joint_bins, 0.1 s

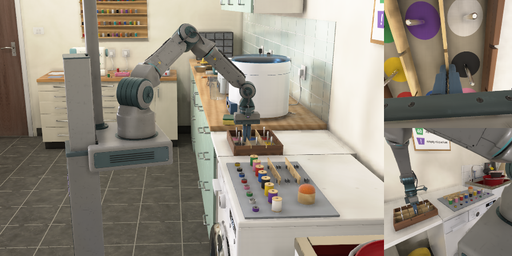R joints -45 57 -41 97 50 46 83, 578 148 37, 1 -1 -100, -97 24 -1, 3. Torso joints 604. Base. Camera -198 -1643 624, 27 93 -27, 96 -28 0

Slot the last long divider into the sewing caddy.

128 128 128 128 128 128 128 34 128 128 128 128
